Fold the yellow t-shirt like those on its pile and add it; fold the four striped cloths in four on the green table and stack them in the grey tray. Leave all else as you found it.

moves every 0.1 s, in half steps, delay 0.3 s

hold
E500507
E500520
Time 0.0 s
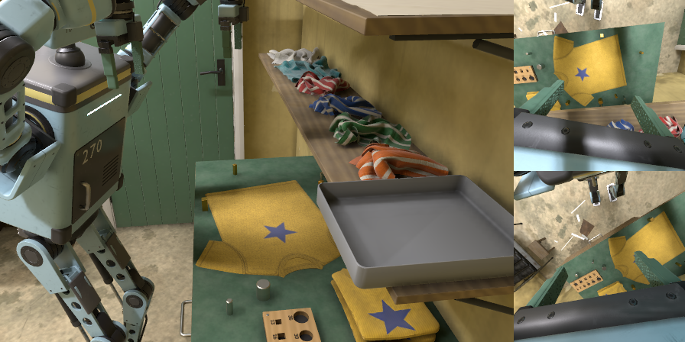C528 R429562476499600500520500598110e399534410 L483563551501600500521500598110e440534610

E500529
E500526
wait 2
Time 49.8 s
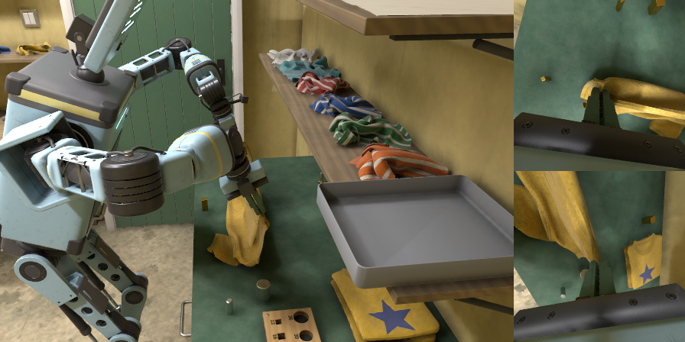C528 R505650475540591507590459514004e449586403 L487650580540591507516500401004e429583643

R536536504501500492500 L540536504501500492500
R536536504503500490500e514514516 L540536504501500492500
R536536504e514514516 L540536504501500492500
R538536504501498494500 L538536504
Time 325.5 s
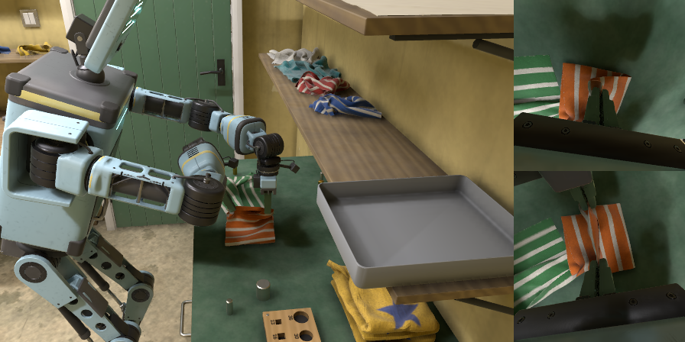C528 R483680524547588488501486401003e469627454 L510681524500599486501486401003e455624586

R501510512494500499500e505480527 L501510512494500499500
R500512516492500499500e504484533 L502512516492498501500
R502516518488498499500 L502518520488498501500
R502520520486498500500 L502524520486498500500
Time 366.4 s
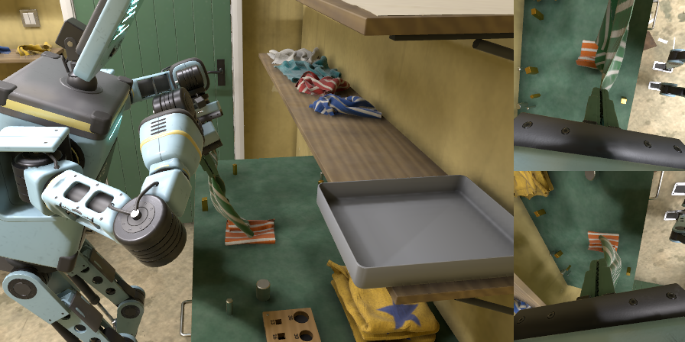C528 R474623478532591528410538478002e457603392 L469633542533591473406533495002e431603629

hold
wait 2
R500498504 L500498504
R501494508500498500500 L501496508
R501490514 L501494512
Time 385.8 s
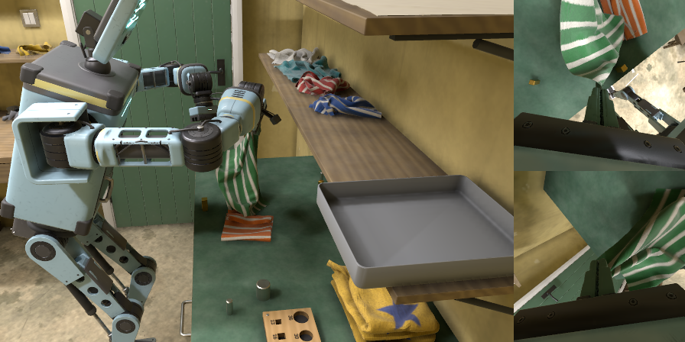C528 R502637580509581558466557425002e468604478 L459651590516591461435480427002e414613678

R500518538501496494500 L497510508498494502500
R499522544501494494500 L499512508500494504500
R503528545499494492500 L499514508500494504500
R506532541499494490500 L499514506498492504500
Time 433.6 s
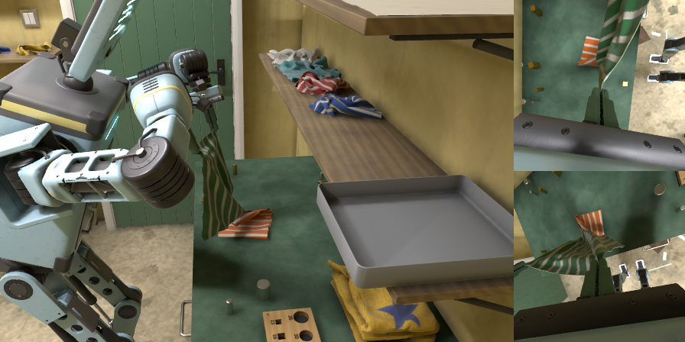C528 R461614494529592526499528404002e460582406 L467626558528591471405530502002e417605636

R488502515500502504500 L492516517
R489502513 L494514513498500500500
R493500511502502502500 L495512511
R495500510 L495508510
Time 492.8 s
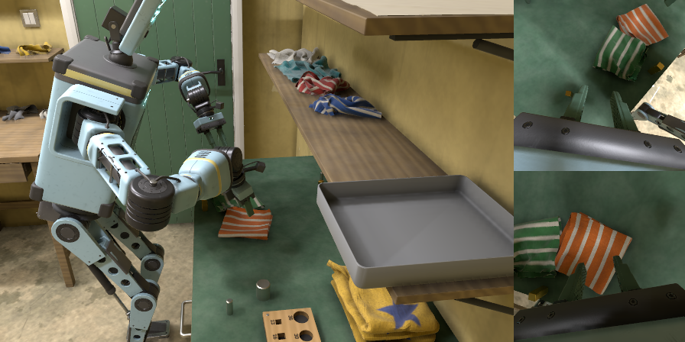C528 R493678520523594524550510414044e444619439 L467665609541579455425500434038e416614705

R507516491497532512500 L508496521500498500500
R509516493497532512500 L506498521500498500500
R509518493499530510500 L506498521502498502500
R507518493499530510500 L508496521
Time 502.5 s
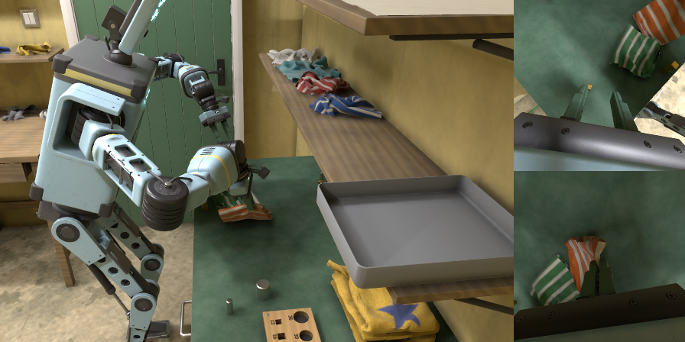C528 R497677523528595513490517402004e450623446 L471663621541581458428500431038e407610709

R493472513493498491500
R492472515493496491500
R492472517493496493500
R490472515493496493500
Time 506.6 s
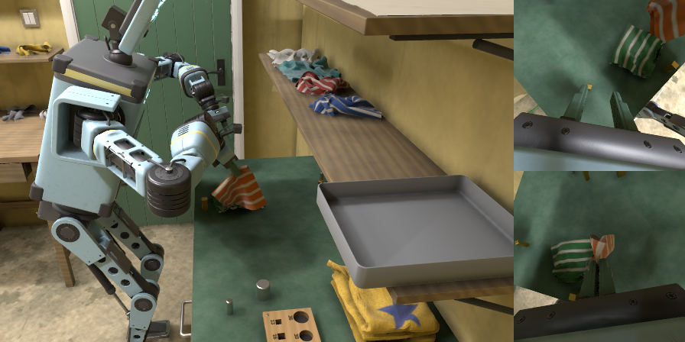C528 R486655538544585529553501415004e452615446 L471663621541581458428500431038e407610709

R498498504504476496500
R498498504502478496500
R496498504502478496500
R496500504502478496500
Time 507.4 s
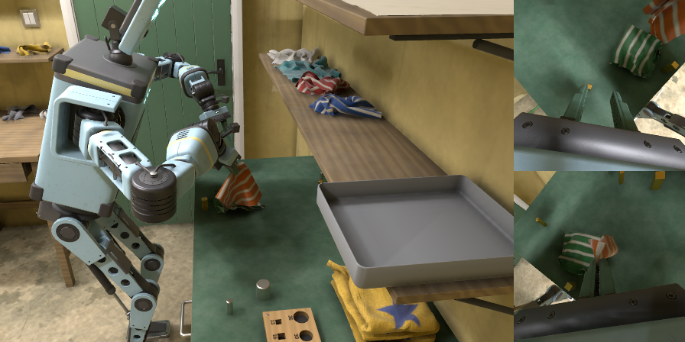C528 R484655540536581546579500438004e446614440 L471663621541581458428500430038e407610709

R498500504504478498500
R498500502504478498500
R496500502502476498500
R496500502502478498500
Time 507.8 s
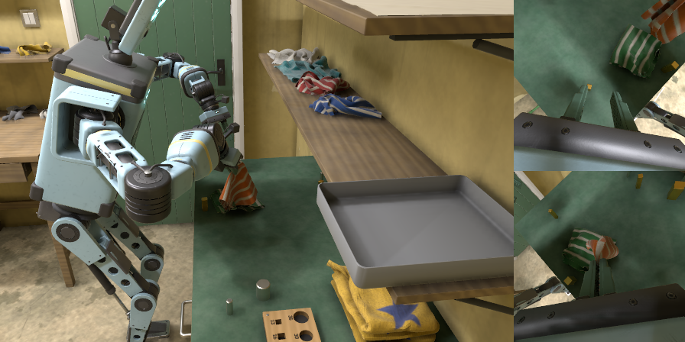C528 R483654541528579554588501453004e444613438 L471663621541581458428500430038e407610709

R496500504502480498500
R498500502502484498500
R498500502502488500500
R500502500502492500500
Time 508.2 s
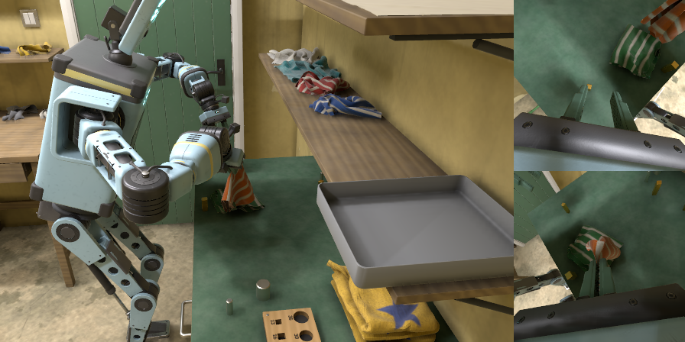C528 R483655541519577560595501469004e442613437 L471663621541581458428500430038e407610709

hold
R500500500500498500500
hold
hold
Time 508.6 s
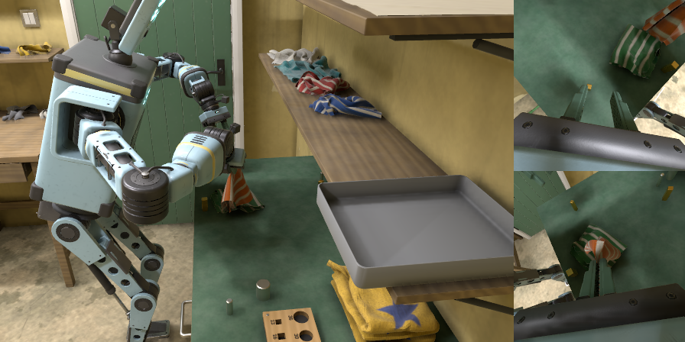C528 R482655542513576563598500479004e442613437 L471663621541581458428500431038e407610709

hold
hold
hold
hold
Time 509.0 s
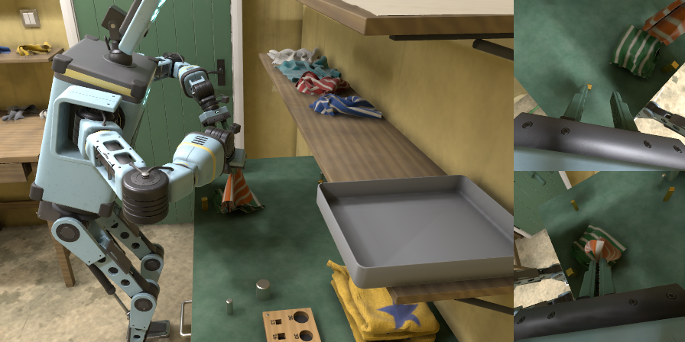C528 R482655542513576563598500480004e442613437 L471663621541581458428500431038e407610709

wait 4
R498500502498498500500
R498500504498494500500
R497500508496490500500
R497502508494488499500
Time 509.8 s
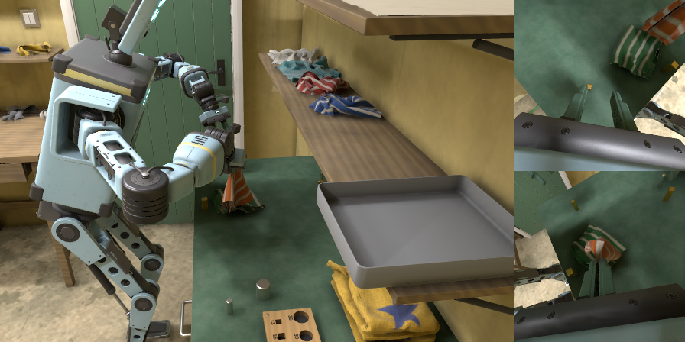C528 R482655542513576563598500479004e442613437 L471663621541581458428500430038e407610709

R497502512494484499500
R495502514492480499500
R495502514492480499500
R495502514492480499500
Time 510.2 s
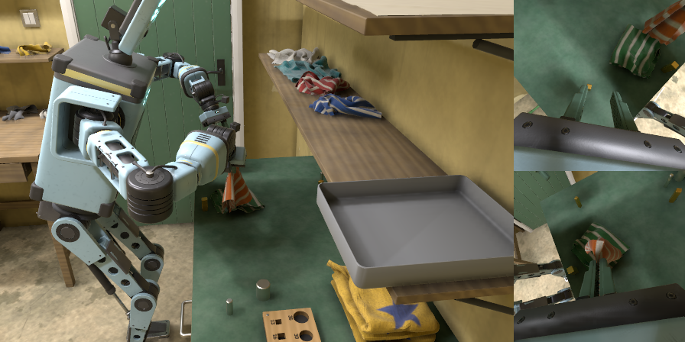C528 R482655543509578562599500486004e445614439 L471663621541581458428500430038e407610709

R493502513492480501500
R493502513492480501500
R492502515492480499500
R494502516492480499500
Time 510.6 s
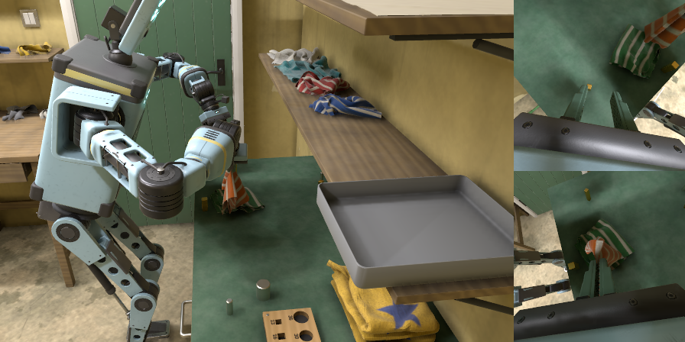C528 R480655546500582558600499501004e450614443 L471663621541581458428500430038e407610709

R492502515490482499500e525490527
R493504513490482499500e525488527
R495504514490482497500
R493504513488484495500
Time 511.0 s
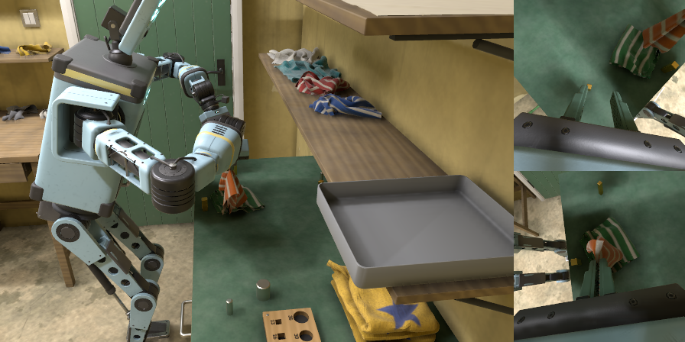C528 R479656549491585552599500517004e456614449 L471663621541581458428500430038e407610709

R492502515487484493500
R492506515486484495500
R492508515486484495500
R490506515486484495500
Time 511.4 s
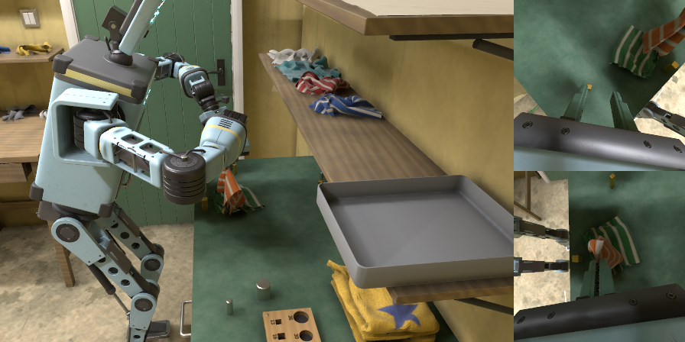C528 R477656552487589544596499530004e461612455 L471663621541581458428500430038e407610709

R490506515486484495500
R490508515486484495500
R493506513488486495500
R493504511490490495500
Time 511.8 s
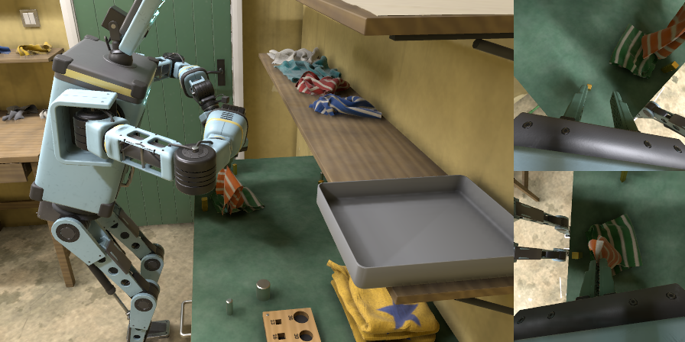C528 R475658556486594532591499541004e466610463 L471663621541581458428500430038e407610709

R493504507494492497500
R495504506496494498500
hold
hold
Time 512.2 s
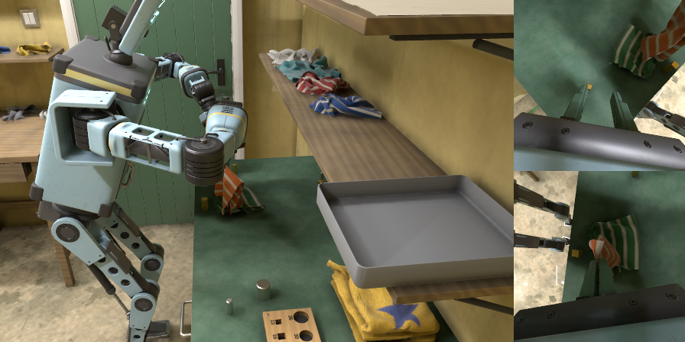C528 R474659559487597523586500550004e470609470 L471663621541581458428500430038e407610709

hold
hold
hold
hold
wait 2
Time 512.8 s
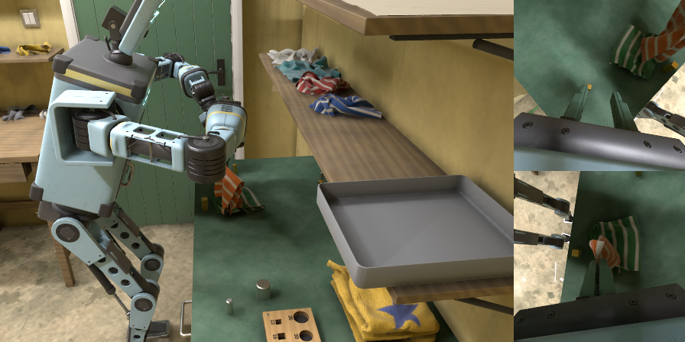C528 R473660560488597521585500552004e471608472 L471663621541581458428500430038e407610709

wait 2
R504500502498498500500
R508500505
R511502507498500500500
R515504510496500498500
R521506512494500497500
R525506515494500497500
R525508515496500498500
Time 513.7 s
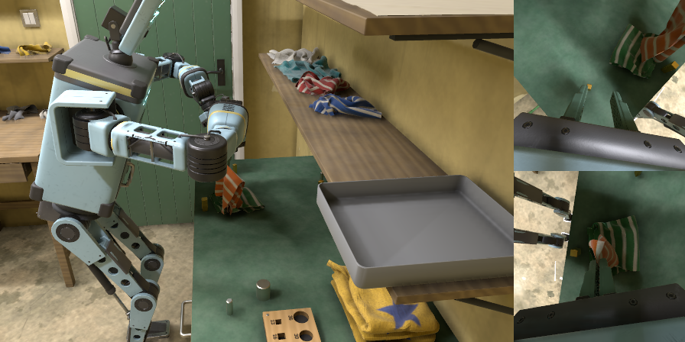C528 R475660561487597519585500553004e471608473 L471663621541581458428500430038e407610709

R523510514496498496500
R523512512494498497500
R523512514494500501500
R521514514
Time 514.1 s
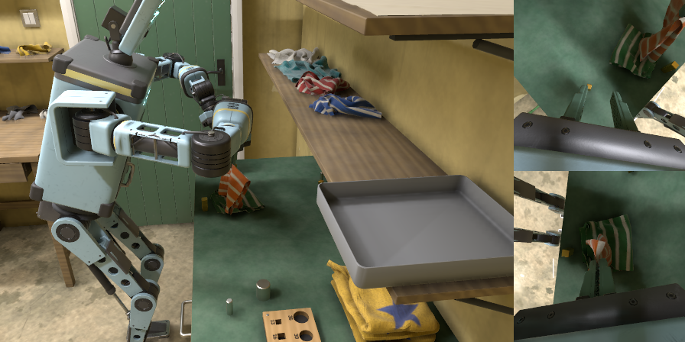C528 R480661564489598516585501553004e473608479 L471663621541581458428500430038e407610709

R519516512496500502500
R519516512496500502500
R519518514496500504500
R517520514496500504500
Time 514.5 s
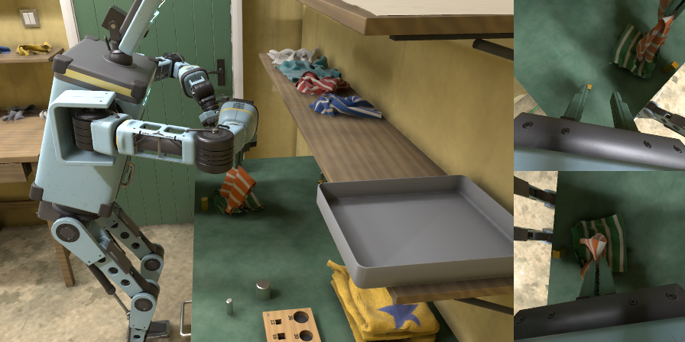C528 R484664567489599512585503553004e475609484 L471663621541581458428500430038e407610709

R515522512496500502500
R513522511494500501500
R513522511494500501500
R511524511496500502500
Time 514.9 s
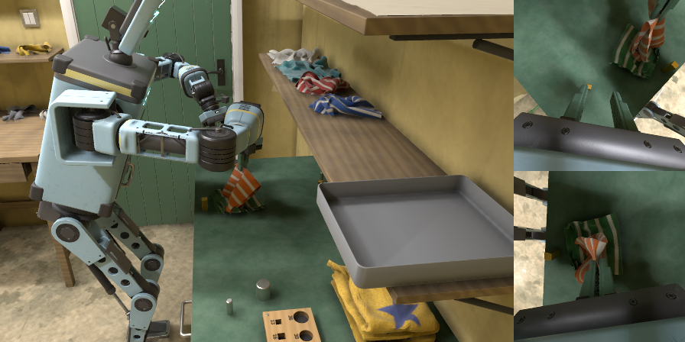C528 R488668569487599509584507553004e476611490 L471663621541581458428500430038e407610709

R509526509496500504500
R509526509496500504500
R507526509496498502500
R507526507496498502500
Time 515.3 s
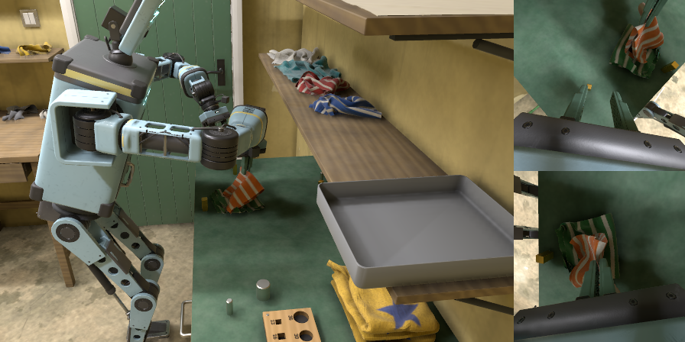C528 R491673572485599505584510553004e476613496 L471663621541581458428500430038e407610709

R505526507498500504500
R504528504498500504500
R504530504498500502500
R504524504498500502500
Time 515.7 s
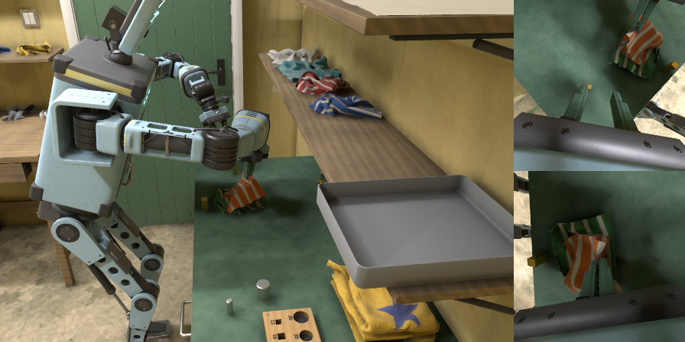C528 R493679574483598501584514553004e476615501 L471663621541581458428500430038e407610709

R502520502
R500516502500500502500
R500510500
R500504500
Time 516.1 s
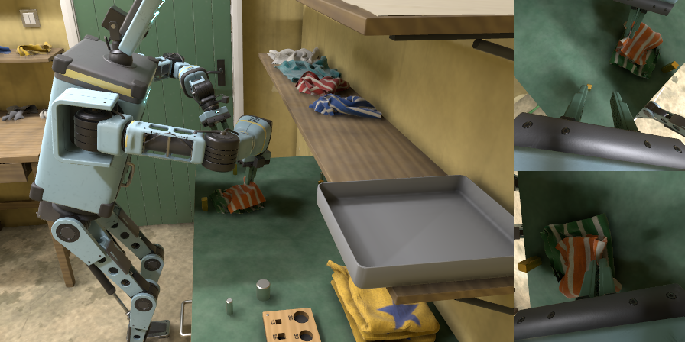C528 R494685575480598500583517553004e476619504 L471663621541581458428500430038e407610709

hold
hold
hold
R502500500
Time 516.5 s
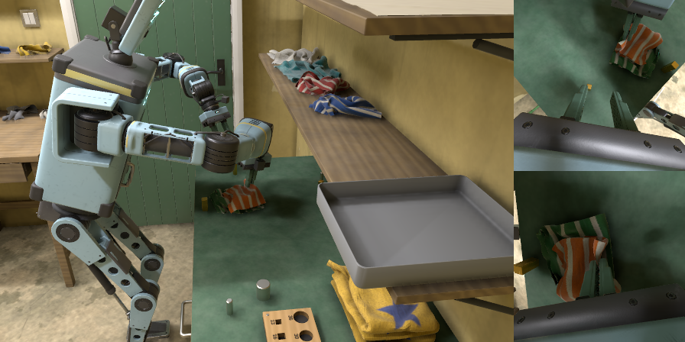C528 R494687575479598500583518553004e476620505 L471663621541581458428500431038e407610709

R504500502
R506500505498500502500
R506502505
R508502505498500502500
R510502505
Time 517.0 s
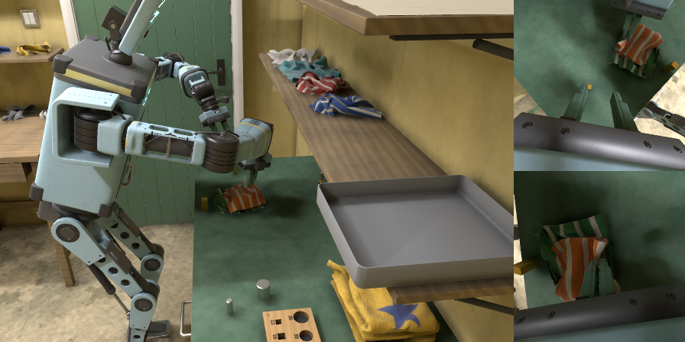C528 R494687575479598499583518552004e476620505 L471663621541581458428500430038e407610709

R510502505500500502500
R508502505
R506500505498500502500
R504500502
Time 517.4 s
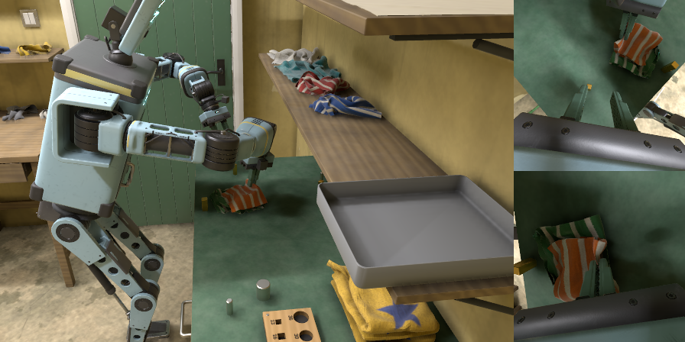C528 R496688576478598498583520552004e476620508 L471663621541581458428500430038e407610709

hold
hold
hold
R502500500500500498503
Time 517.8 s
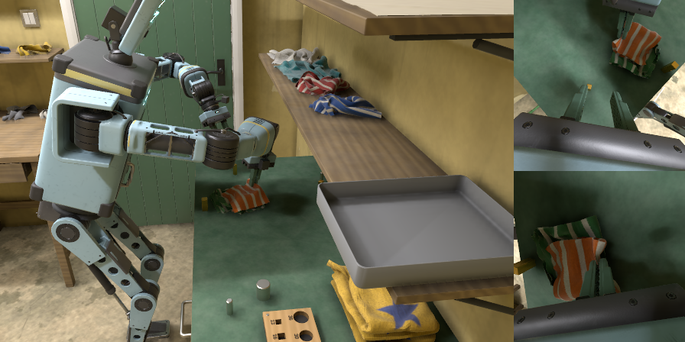C528 R497688577477597497583521552004e475620511 L471663621541581458428500430038e407610709

R502500502502500498508
R504500502502500498500
R504498502502500498512
R504498502502500496500
R504496502503500494511
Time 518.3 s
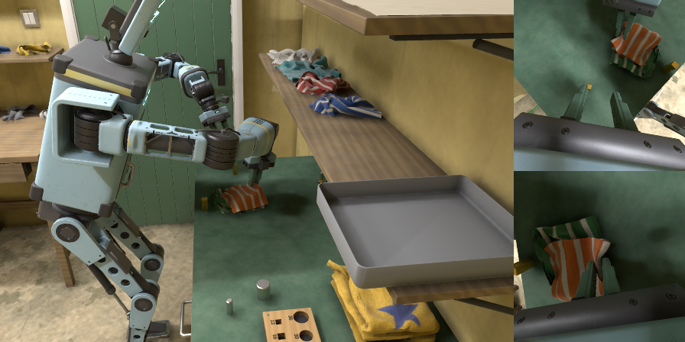C528 R497688577478597498583520552012e475620510 L471663621541581458428500431038e407610709

R504496502504502496500
R504494502504502496512
R502494500504500496500
R500492500504500496512
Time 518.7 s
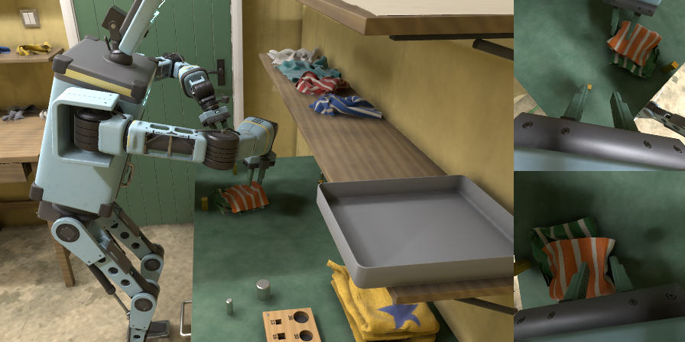C528 R498687578481598500584516552035e476620510 L471663621541581458428500431038e407610709

R498490500504500498500
R498488500504500498506
R498488498504500498500
R498490498504500500503
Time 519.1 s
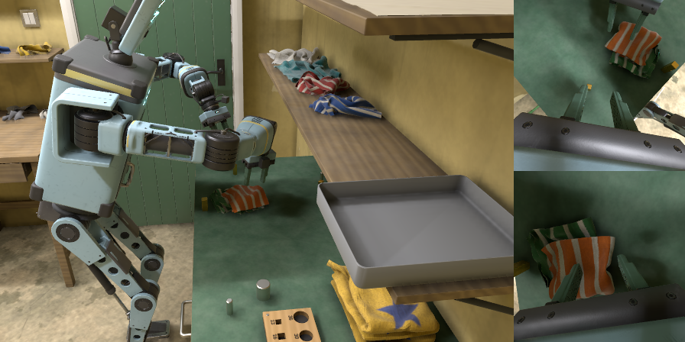C528 R498686578483599503584513552059e476619507 L471663621541581458428500431038e407610709

R498494500502500500500
R498496500
hold
hold
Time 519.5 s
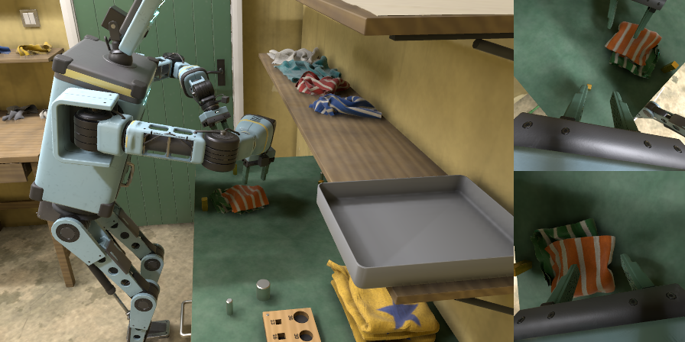C528 R498683577484598506584511553068e476619504 L471663621541581458428500431038e407610709

hold
R500500502504502502500
R500500502508502505500
R500502502511502507500
R498504502515504512500
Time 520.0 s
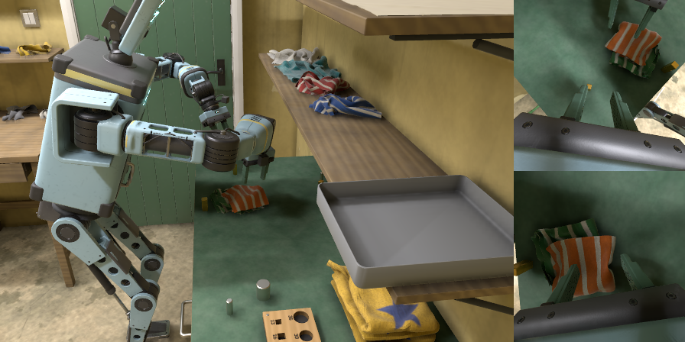C528 R498683577484598506584510553068e476618504 L471663621541581458428500430038e407610709

R498506502519506514500
R500506504522506516503
R500510502524506517500
R500512502524506517500
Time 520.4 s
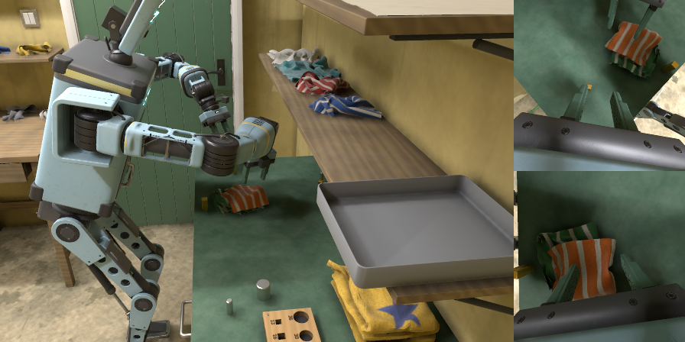C528 R498683578478597515585511552068e476621501 L471663621541581458428500431038e407610709

R500514500524506517500
R502514500524504517500
R502520498525504515500
R502524496523504512500
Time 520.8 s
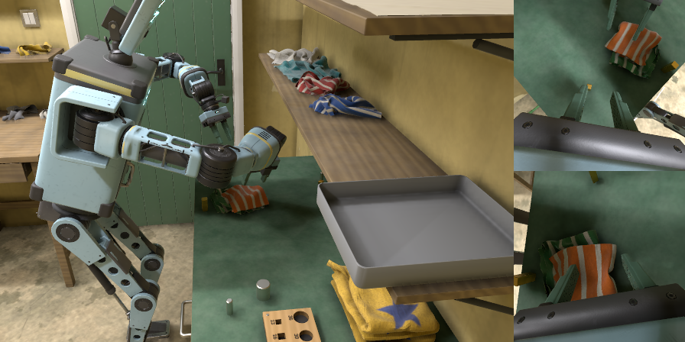C528 R497685578468589533586513550071e473627496 L471663621541581458428500431038e407610709

R502522496519504512500
R502518496515502510500
R500514498512500505500
R500510500508500503500
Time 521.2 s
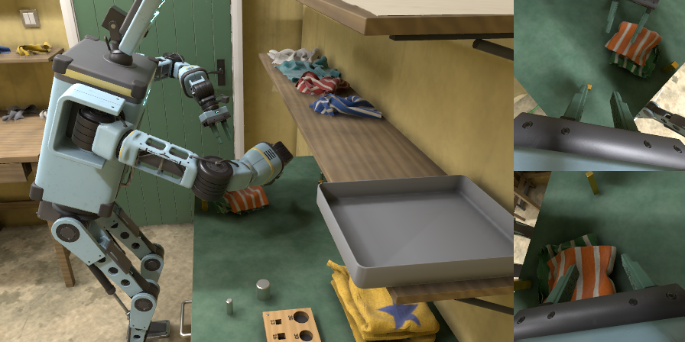C528 R498690578460577549586513549071e470635493 L471663621541581458428500431038e407610709

hold
hold
R500500500
hold
